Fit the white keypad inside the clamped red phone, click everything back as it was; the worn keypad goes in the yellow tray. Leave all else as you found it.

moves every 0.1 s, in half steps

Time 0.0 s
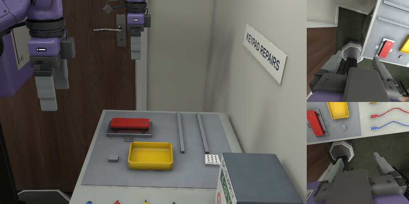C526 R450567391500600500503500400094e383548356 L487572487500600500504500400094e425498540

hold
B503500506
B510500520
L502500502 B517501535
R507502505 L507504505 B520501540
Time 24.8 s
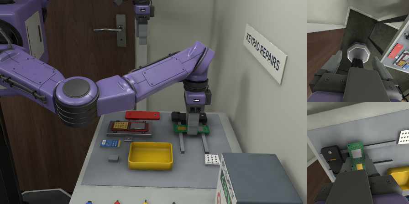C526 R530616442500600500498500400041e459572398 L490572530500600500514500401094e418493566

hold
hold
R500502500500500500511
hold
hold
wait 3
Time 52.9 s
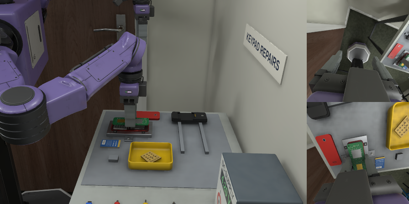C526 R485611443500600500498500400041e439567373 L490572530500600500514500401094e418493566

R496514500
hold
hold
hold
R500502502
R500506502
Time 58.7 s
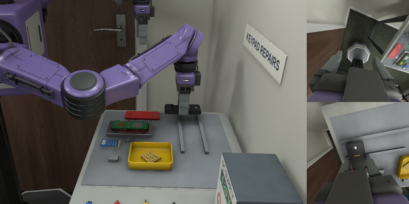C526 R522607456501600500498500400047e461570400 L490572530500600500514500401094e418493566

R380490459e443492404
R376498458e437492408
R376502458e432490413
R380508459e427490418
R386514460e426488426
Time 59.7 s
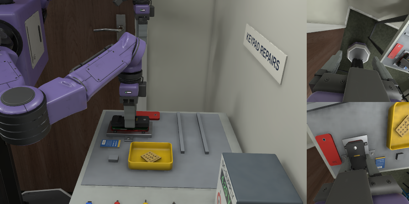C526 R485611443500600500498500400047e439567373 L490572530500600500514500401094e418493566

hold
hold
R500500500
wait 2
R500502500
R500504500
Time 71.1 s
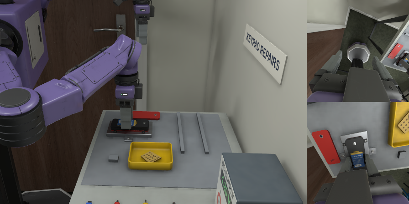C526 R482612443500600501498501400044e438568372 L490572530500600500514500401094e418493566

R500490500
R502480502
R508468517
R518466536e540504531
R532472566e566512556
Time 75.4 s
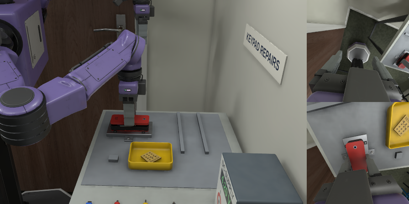C526 R484610443500600500498500400047e439568373 L490572530500600500514500401094e418493566

R500506500
hold
hold
hold
R500502500
hold
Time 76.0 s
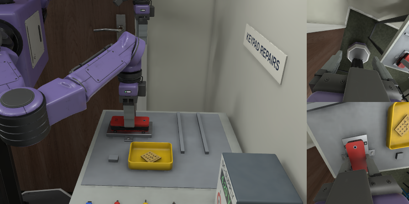C526 R484610443500600500498500400047e439568373 L490572530500600500514500401094e418493566

R500504500
R500504500
R500504500
R500504500
hold
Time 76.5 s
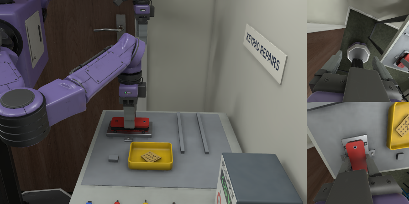C526 R484611443500600500498500400047e439568373 L490572530500600500514500401094e418493566

hold
hold
R500504500
R500510500
R500514500
R500518500
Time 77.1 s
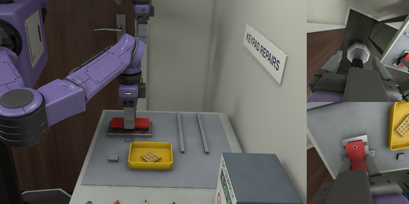C526 R484612443501600500498500400047e439568373 L489572530500600500514500401094e418492566

R500524500
R500528500
hold
hold
R500516500
R500508500
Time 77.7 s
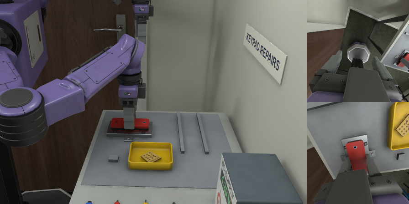C526 R484612443501600500498500400047e439568373 L489572530500600500514500401094e418493566

R500502500
R500498500
R500496500
hold
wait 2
R500496500500500500511
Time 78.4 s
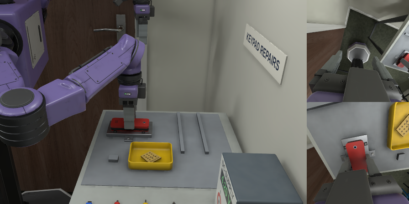C526 R484612443501600500498500400047e439568373 L490572530500600500514500401094e418493566

R500494500
hold
hold
hold
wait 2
R500490500
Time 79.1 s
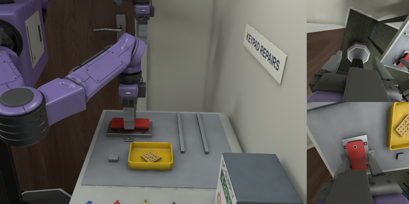C526 R484611443501600500498500400058e439568373 L490572530500600500514500401094e418493566

R500478500e504498502
R498454500e507492505
R498430502
R492400501
R480382502500500500536
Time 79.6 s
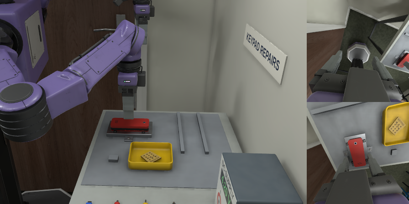C526 R484601443501600500498500400058e440564373 L490572530500600500514500401094e418492566

R454390500
R431414502500500502500e486458484
R423450501
R433476502
R458494501
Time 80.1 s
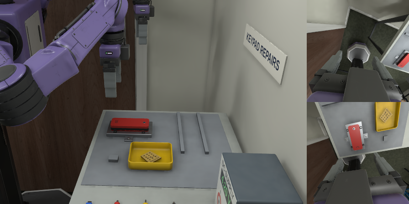C526 R472584443501600500498500400094e438555371 L490572530500600500514500401094e418493566

hold
hold
hold
hold
R498500500
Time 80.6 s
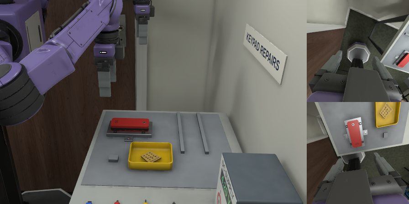C526 R469584443500600500498500400094e437555370 L490572530500600500514500401094e418493566

hold
hold
hold
hold
hold
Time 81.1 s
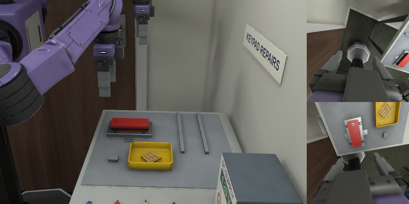C526 R469584443500600500498500400094e437555370 L490572530500600500514500401094e418493566

done
